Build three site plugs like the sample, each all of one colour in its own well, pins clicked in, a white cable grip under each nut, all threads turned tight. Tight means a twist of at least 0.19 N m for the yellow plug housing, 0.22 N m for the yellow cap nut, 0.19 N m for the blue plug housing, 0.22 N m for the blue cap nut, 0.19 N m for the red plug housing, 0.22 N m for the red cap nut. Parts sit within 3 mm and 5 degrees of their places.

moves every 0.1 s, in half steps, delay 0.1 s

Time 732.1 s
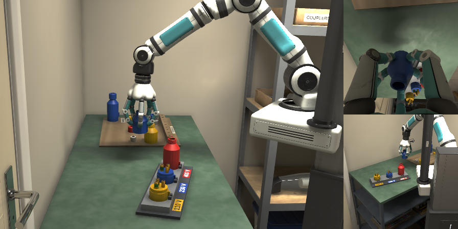C516 R476605589497600495569499427052t500465646i533490646m520527646r480528646l467489646e564489590

R554494388497450500500
R556494389496452499500
R557496387496452499500
R555500386494452501500
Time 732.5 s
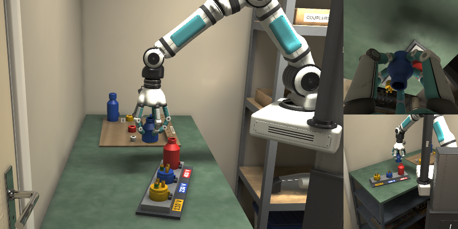C516 R487604564499600493590498457052t500465646i533490646m520527646r480528646l467489646e570484581

R553504389494452501500
R551510398496452502500
R543518415496464502500
R533526434497480500500
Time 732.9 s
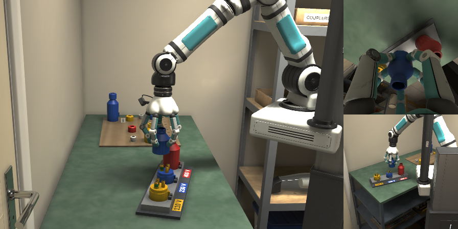C516 R497606541501600490600498491052t500465646i533490646m520527646r480528646l467489646e574482572

R521526460497490500500
R511522483497494500500
R505512496
hold
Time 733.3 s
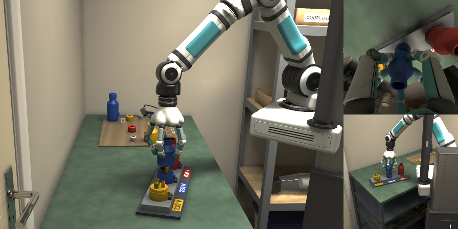C516 R501612533501599489600498499052t500465646i533490646m520527646r480528646l467489646e574484568

hold
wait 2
R503508502
R505518504501500498500
R505524504t500521490r516474485
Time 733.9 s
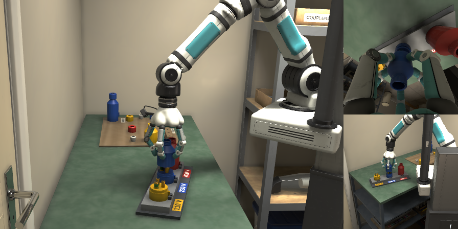C516 R501613533501599489600498499052t500465646i533490646m520527646r480528646l467489646e573484568

R502524501
R502522501
R502518501
R503510502
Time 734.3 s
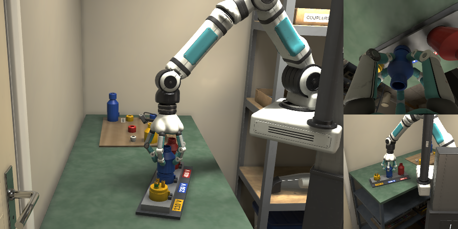C516 R501618534502599489600497499052t500465646i533490646m520527646r479527646l467489646e570487567

hold
hold
R503500500498498499500t500511496i485504494m491487494r509486494l515505494
Rt500501500i499500500m500499500r500499500l501500500
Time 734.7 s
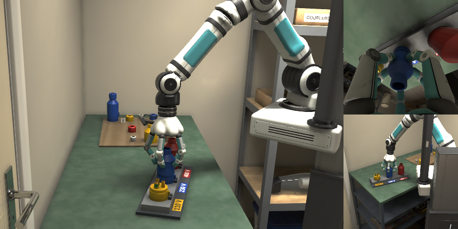C516 R501620534502599489600498499052t500466646i533490646m520527646r479527646l467489646e569487567

R502500501500498500500t500499500i501500500m500501500r500501500l499500500
hold
Rt500499500m500500499r500500499
Ri501499500m501500500l499500500
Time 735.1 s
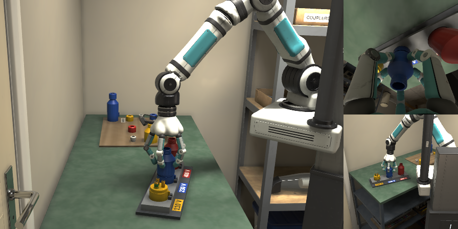C516 R501620534502599489600498500057t500463646i535490646m521530646r478530647l465489646e569487567

R503500500503500500500t500496500i504498500m503503500r498503500l496499500
R503498500506500502500t500495500i504498500r497503500l496499500
R501496498510500503500t500497500
R501496498512498504500t500501500i499500500m499499500r501499500l501500500
R501496498512496504500t500506500i495501500m497497500r503497500l505502500
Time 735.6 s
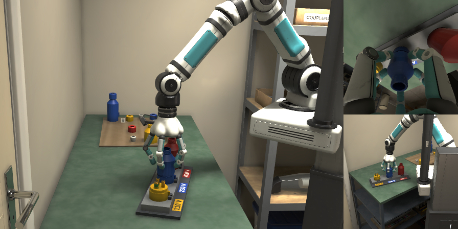C516 R501620534502600493600498500065t500459646i538488646m523532646r476532646l461488646e569487566

R503496500510498503500t500509500i492502500l509503500
Rt500504500i496501500m498496500r503497500l504501500
R502498501t500499500i501500500m501500500r501499500l501500500
Rt500502499i496501498m497496498r503496498l504501498
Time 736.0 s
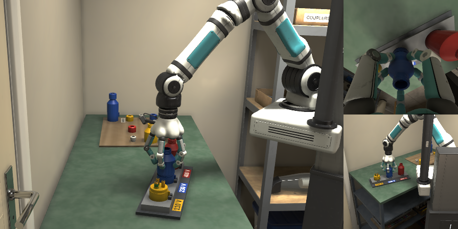C516 R501619533500600500600500501057t500465647i534489647m522530647r478530647l466489647e570488564

R502498501500504500500t500506498i491503497m494492497r506492497l509503497
R502498501500530500500t500509497i488504496m492489496r508490496l512504496
R502498501500560500500
R502498501499586502500
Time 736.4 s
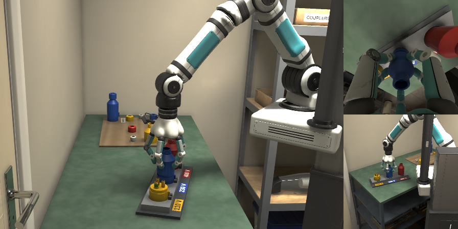C516 R500619534500600500599500487054t500466646i534489646m522529646r479529646l467490646e570488564

R503498500499600502500i489505496r506490496
R504498501500604500500
R503498500500606500500m492491496l511503496
R503498500500606500500
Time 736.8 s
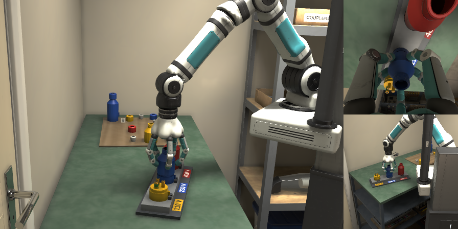C516 R501620534500600500566500425054t500466646i534489646m522529646r479529646l467490646e570488564

R503498500500606500500
R503498500500606500500
R503498500499606502500
R504498501499606502500
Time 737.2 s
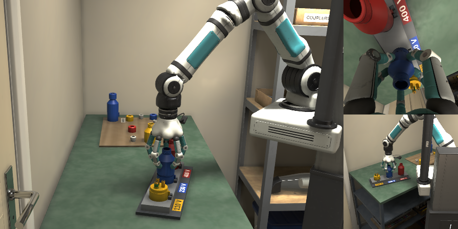C516 R501620534500600501494501400054t500466646i534489646m521529646r479528646l467489646e570488564

R504498501500606500500
R502498501498606499500
R500498500499606502500
R503498500499608502500
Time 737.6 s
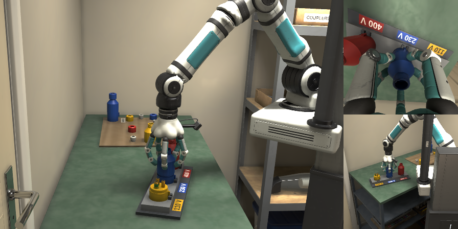C516 R501620534500600500426500433054t500466646i534489646m521529646r479528646l467489646e570488564

R503498500500608500500
R503498500500606500500
R503498500499606502500
R503498500499606502500
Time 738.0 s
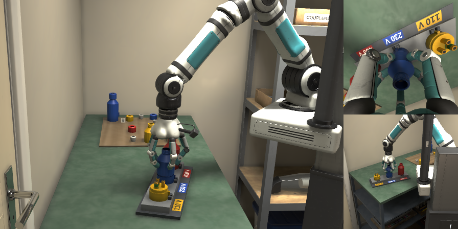C516 R501620533500600501400500505054t500466646i534489646m521529646r479528646l467489646e570488563

R502498501499606502500
R502498501500606500500
R502498501498606499500
R500498500499606502500
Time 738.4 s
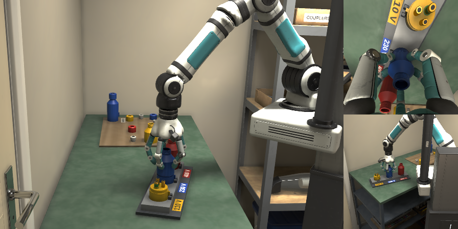C516 R501620533500600501432500573054t500466646i534489646m521529646r479528646l467489646e570488563

R503498500499606502500
R503498500500606500500
R502498501500606500500
R502498501500606500500
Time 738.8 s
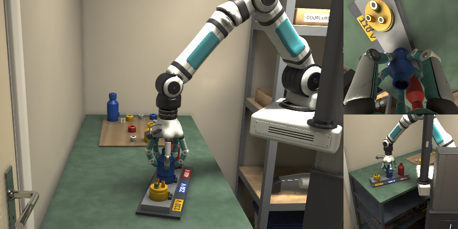C516 R501620533500600500503500600054t500466646i533489646m521529646r479528646l467489646e570488563

R502498501499606502500
R502498501499600502500
R502498501500586500500r507492496l510503496
R503498500500558500500t500503499i495502499m496496499r503496499l505502499
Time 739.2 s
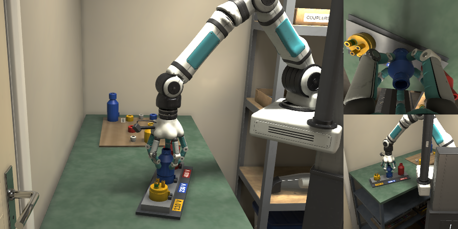C516 R501620534500600500570500572054t500466646i534489646m521529646r479528646l467489646e570488564

Rt500499500i500500501m500500501r500499500l500500501
Ri501500500m500501500r499500500l499500500
Rt500499500r499500500
Rt500499500i501500499m500501499r499500500l499499499
Rt500498500m501501500r499501500l499499500
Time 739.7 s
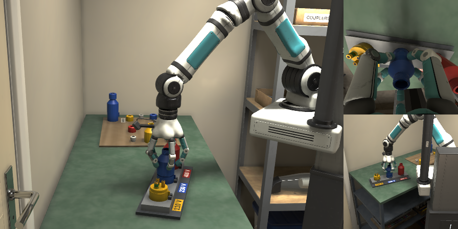C516 R501620533500600500581500558059t500464646i536488646m522531647r478530647l466489646e570488564

R502498501t500496500i504498500m502503500r497504500l496498500
Ri503499500m502503500r498503500
Rm501502500l496499500
Rt500498500
Ri501500500r500501500
R503498502500480500500l499500500
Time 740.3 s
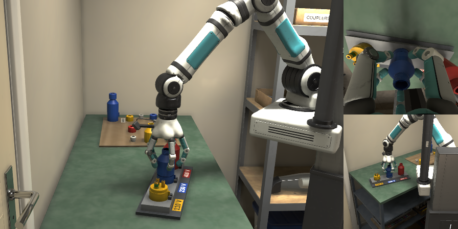C516 R500620533500600500581500558066t500460646i539487646m524534647r475533647l461487646e570488564

R502498501500450500500
R503498500500422500500
R503498500500402500500
R503498502500394500500
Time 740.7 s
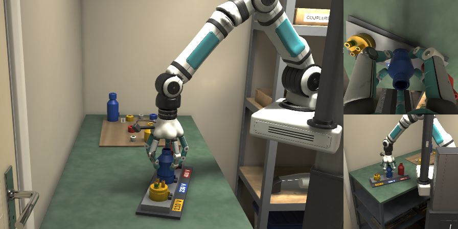C516 R500620533500600500558500581067t500459646i539487646m524534647r476534647l461487646e569488564

R502498501500392500500
R502498501500390500500
R502498501500390500500
R502498501500390500500
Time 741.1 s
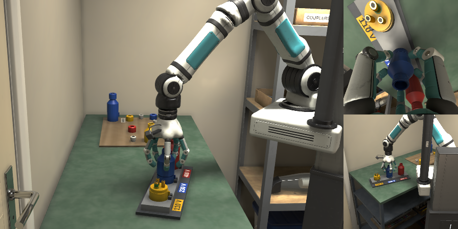C516 R500620533500600500483500599067t500459646i539487646m524534647r476534647l461487646e569488563

R502498501500392500500
R503498500500392500500
R504498501500390500500
R503498502500390500500
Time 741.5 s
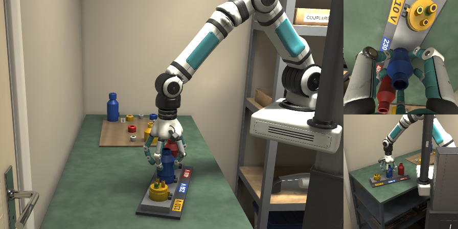C516 R500620533500600500418500557067t500459646i539487646m524534647r476534647l461487646e569488563

R502498501500390500500
R502498501500392500500
R503498500500392500500
R502498501500390500500
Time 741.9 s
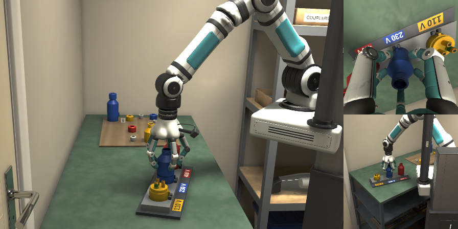C516 R500620534500600500402500480067t500459646i539487646m524534647r476534647l461487646e570488563

R502498501500390500500
R502498501500390500500
R503498500500392500500
R504498501500392500500
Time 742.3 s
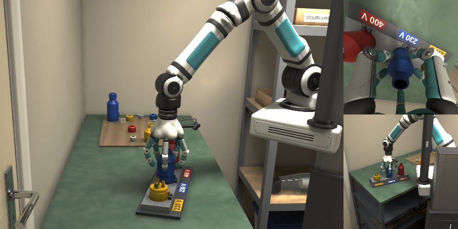C516 R500620534500600500447500415067t500459646i539487646m524534647r476534647l461487646e569488564

R504498501500390500500
R502498501500390500500
R502498501500390500500
R502498501500392500500
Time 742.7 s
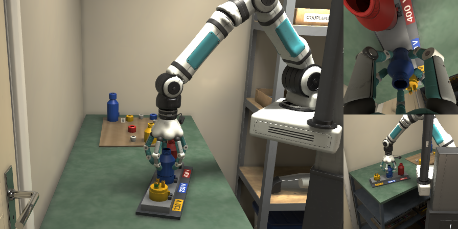C516 R501620533500600500524500403067t500459646i539487646m524534647r476534647l461487646e569488564

R502498501500392500500
R502498501500390500500
R503498500499390502500
R503496500499394502500t500502500i499500500m499498500r502498500l502500500
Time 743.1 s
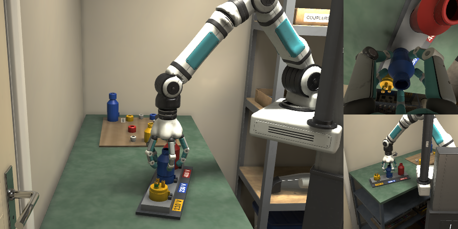C516 R500620534501600500586500449067t500459646i539487646m524534647r476534647l461487646e569488564

R504496501500406500500t500505500i495501500m497495500r504495500l505502500
R503498502500426500500t500508500i492503500m497496500r503496500l508503500
R502500501500460500500t500504500i495502500m497496500r503496500l504501500
Ri500500501m500499500r503496500l504501500
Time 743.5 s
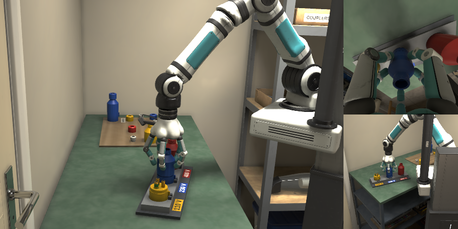C516 R501620533500600500599500515058t500463646i536488646m522530647r478530647l465489646e570488564

Rt500501499i498500499m498497499r502497499l503501499
R502498501499510502500t500505498i493502497m496493497r505494497l507502497
R502498501499538502500t500509497i488503495m493489495r507490495l511504495
R502498501500568500500i488504496m492489496l512504496
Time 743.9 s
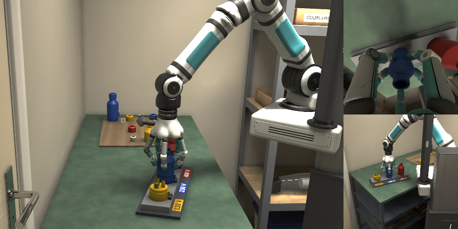C516 R500620533500600500598500518056t500464646i534489646m521530647r479529647l467489646e569488564

R502498501500592500500m492490496
R503498502500604500500l511503496
R503498502500608500500r506490496
R504498501500610500500
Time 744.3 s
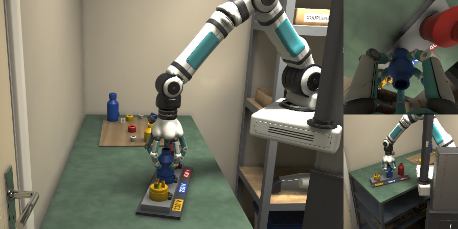C516 R500620534500600500591500458054t500465646i534489646m521529646r480529646l467490646e570488564

R503498500500610500500
R503498500500610500500
R503498500500610500500
R503498500500610500500
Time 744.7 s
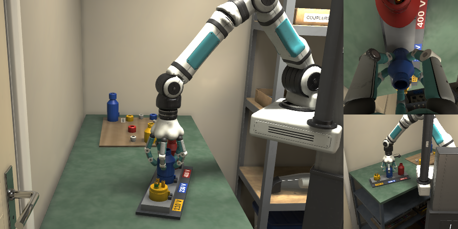C516 R501620534500600500533500406054t500465646i534489646m521529646r480528646l467490646e570488564

R504498501500608500500
R504498501500606500500
R503498500499606502500
R503498500499606502500
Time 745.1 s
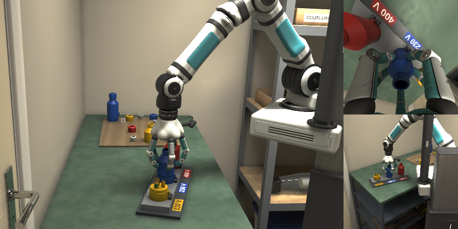C516 R501620534500600501456501410054t500465646i534489646m521529646r480528646l467490646e570488563

R503498500500606500500
R503498500498604499500l511502496
R503498500499604502500
R502498501499606502500
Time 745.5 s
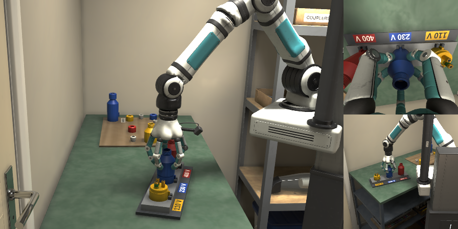C516 R501621534500600501406500467054t500465646i533489646m521529646r479528646l467489646e569488563

R503498500500608500500
R501498498500610500500
R501498498499610502500
R502498501499610502500
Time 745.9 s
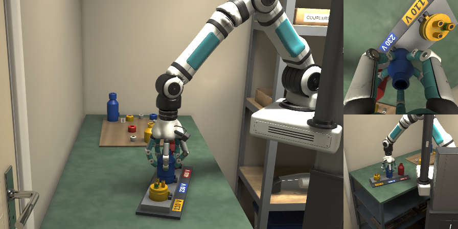C516 R501621533500600501410500543054t500465646i533489646m521529646r479528646l467489646e569488563

R502498501499610502500
R502498501500610500500
R503498500500610500500
R502498501499610502500
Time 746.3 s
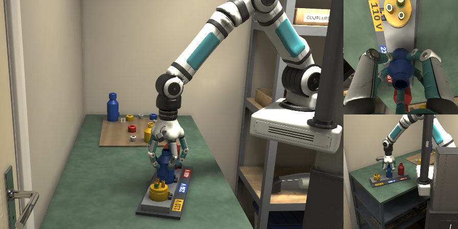C516 R501621533500600500469500595054t500465646i533489646m521529646r479528646l467489646e569488563

R502498501499610502500
R502498501500610500500
R502498501500602500500
R502498501500590500500
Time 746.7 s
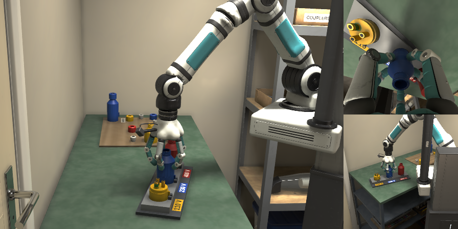C516 R501621534500600500547500588054t500465646i534489646m521529646r479528646l467489646e569488563

R503498500500564500500
R503498500500532500500
hold
hold
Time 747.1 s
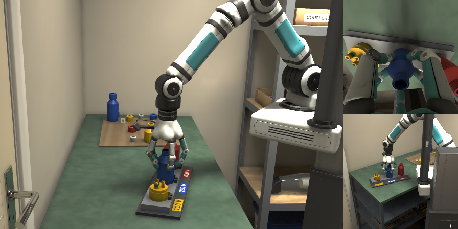C516 R501621533500600500582500557054t500465646i534489646m521529646r479528646l467489646e569488563

R502498501500498500500t500506498i491503497m495493497r505493497l509502497
R502498501500496500500t500502499i497501499m498497499r502498499l503501499
Rt500499500i501500500m501500500r500501500l499500500
hold
